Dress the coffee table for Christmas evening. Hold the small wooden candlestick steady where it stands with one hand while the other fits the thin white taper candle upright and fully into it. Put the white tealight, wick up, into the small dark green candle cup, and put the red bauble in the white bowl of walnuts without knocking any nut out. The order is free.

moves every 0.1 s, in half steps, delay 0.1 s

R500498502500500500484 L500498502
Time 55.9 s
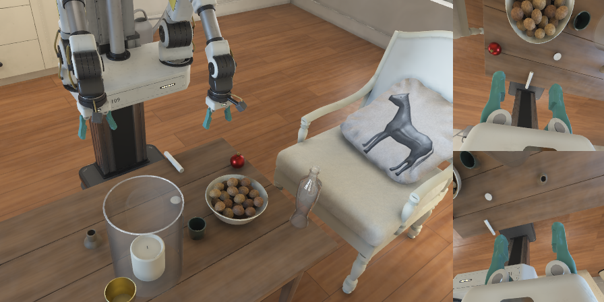C540 R427672462500600500420500440072e400583526 L510688504500600500420500440072e481590561

R507510504 L504510509
R521530511498500499500 L513528519
R537552518 L522550532
R553572522497500497500 L533568543
R561582524495500497500 L538580553
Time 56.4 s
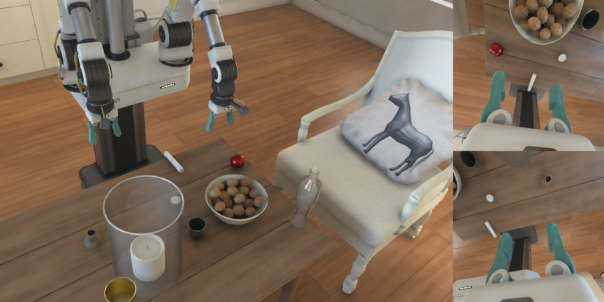C540 R433680464501600499420500440056e402584524 L513696509500600500420500441072e483591560

R562586526495500495500 L540582552
R562588528495500495500 L540582554
R562588528493500496500 L538582555
R564588527493500496500 L540584554
R564588527494500493500 L540584554
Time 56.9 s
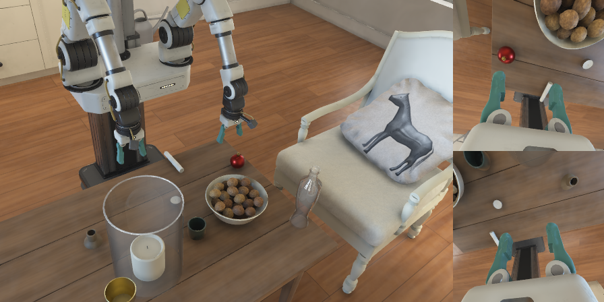C540 R449703470503600495420499440056e413589512 L523717522500600500420500441072e494598554

R564588527494500493500 L540582552
R564588527493500496500 L537578551
R564588527493500496500 L529566544
R564588526495500495500 L522548532
R561586524494500493500 L513528518
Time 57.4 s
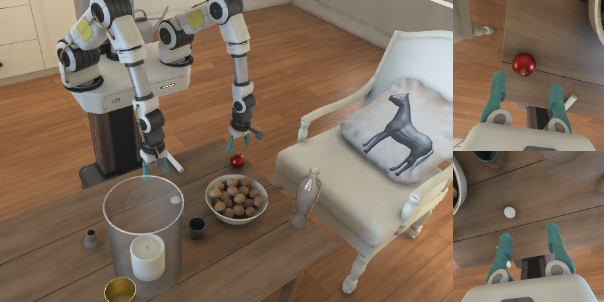C540 R465726477506599490419499441056e433602506 L532737534499600500420500441072e509611552

R560584525494500493500 L504510507
R552572520495498495500
R539554515495500497500
R523532509
R509512504
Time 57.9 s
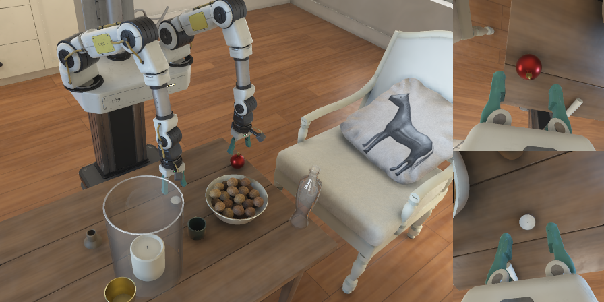C540 R478744482509599486419499441056e449619508 L533740536500600500420500441072e512614552

hold
R500498500
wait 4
R496496501 L498496500
hold
hold
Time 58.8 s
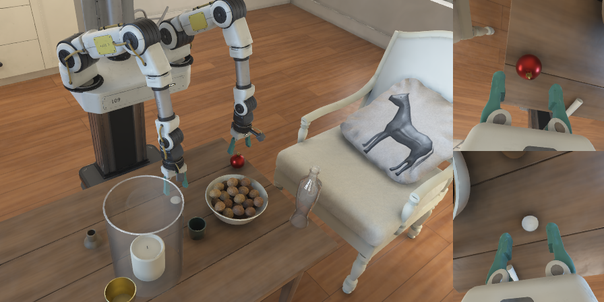C540 R479745483510599486419500441056e451621509 L533739535500600500420500441072e512614552

hold
R498518499 L498516500
R498538499500498498500 L496536501
R500552498 L496550501
R500554498 L498552500
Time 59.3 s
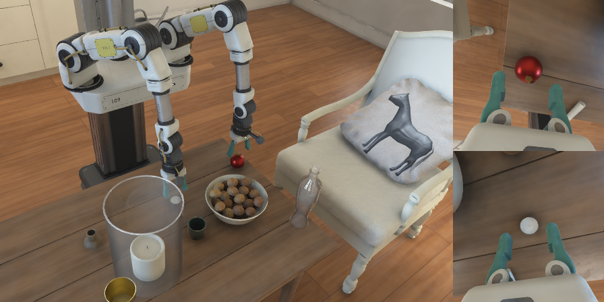C540 R478750482510598486420500440056e452624507 L533744536500600500420500440072e513617551

R500548500 L498548500
R498536500 L498542500
R498518500 L498534500
L498528500
R500498500 L498516500
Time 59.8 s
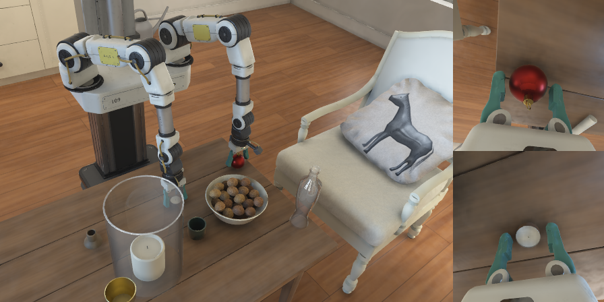C540 R479759482511598486420500440056e455634506 L533756535500600500420500441072e517627548

hold
hold
R498498500500500500480 L498498500500498498485
hold
L498498500500500500500
hold
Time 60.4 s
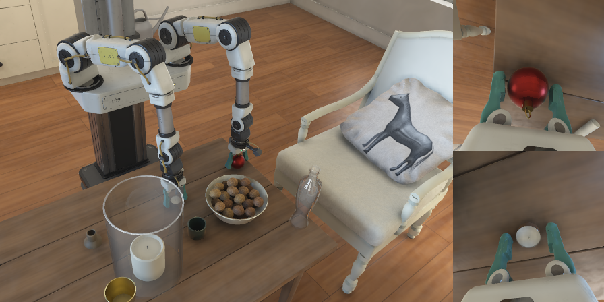C540 R479759482510598486420500440056e455634506 L533757535501600500420500440072e517629547

hold
hold
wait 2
R500480500 L500476498
R504460493 L498452492498500499500
R516450471 L495432472493500498500
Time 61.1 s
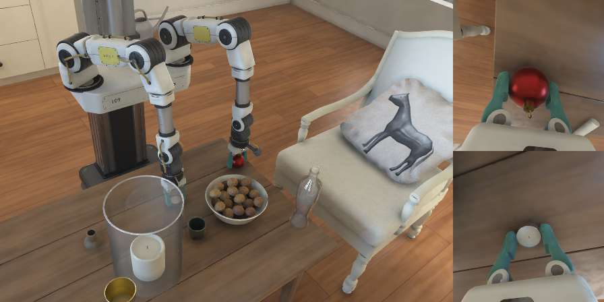C540 R479758482510598486420500440037e454633506 L533756535500600500420500440058e517628548

R530452447 L493422448491500496500
R539452431 L491420430493500496500
R539450423 L489422422493500496500
R534448422 L489426420495500495500
R537448423 L492426416492500494500
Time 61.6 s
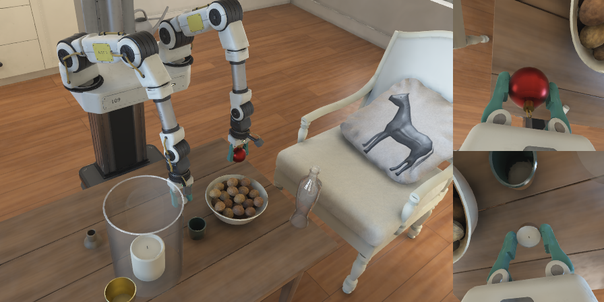C540 R486746469510598486420500440037e450627501 L532738522503600494420499440058e508614548

R542462428500502498500 L493432411492500494500
R546478435 L492440409493500496500
R540492451 L493448405495500495500
R529500468500500500500 L497458402494500493500
R517502486 L499468402492502494500
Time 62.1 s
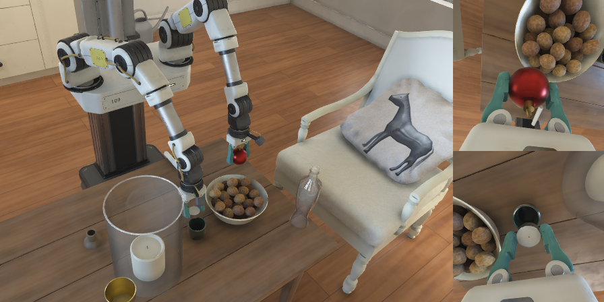C540 R497738452511598486419500441037e448632495 L530722500508599488420500440058e496608544

L499476405493502496500
L500482424493500496500
L497488447
L498494474
L500496492
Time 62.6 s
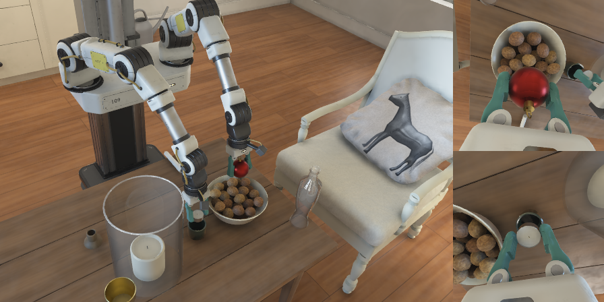C540 R499739450511598486419500441037e448635494 L530716479512598484420500440058e492613537

hold
hold
hold
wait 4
R499520502 L496510499500506500500
R497540503 L490526494500514500500
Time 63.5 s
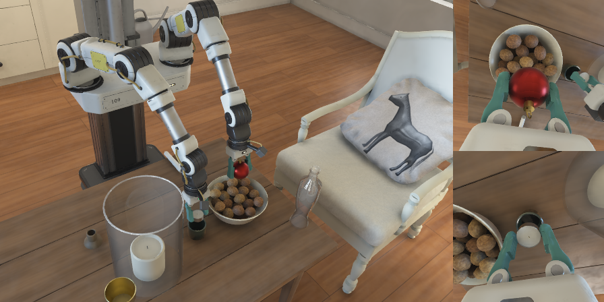C540 R499739450511598486419500441037e448635495 L530716477512598483420500441058e492614537

R499546502 L485544487500522500500
R499534502 L482554484500528500500
R499518502 L482562484498530499500
L483562488498526499500
L488552493498516500500
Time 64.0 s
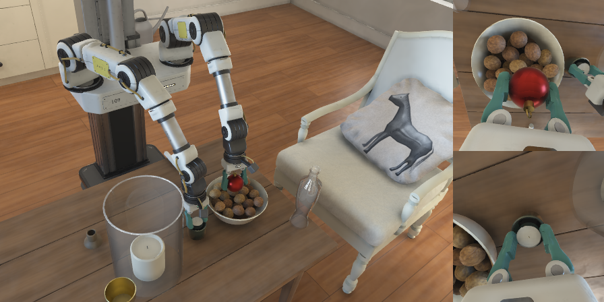C540 R499748450511598486419500441037e449643494 L527729474509598481409500459058e495622534

L495540497
L498530500
L499524502
L499512502
hold
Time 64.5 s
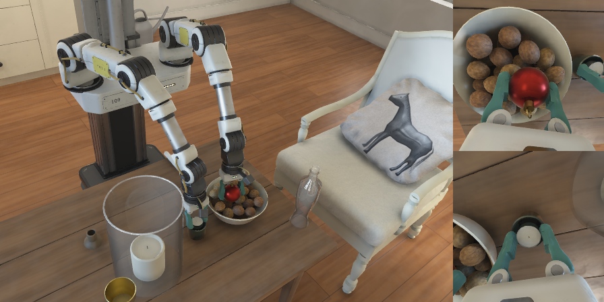C540 R499748450511598486419500441037e449642494 L526738473507598480407500463058e498630531

hold
R500500500500498500508 L500502500500500500510
hold
hold
hold
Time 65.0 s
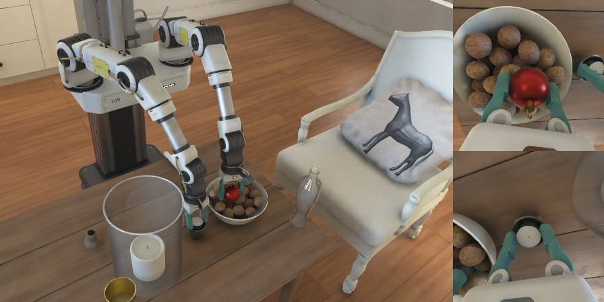C540 R499748450511598486420500440037e449643494 L525738473508598480407500463060e498630531

hold
hold
hold
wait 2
R492478508500500500497 L499474504
R480462521502500501500 L498450507500500500504
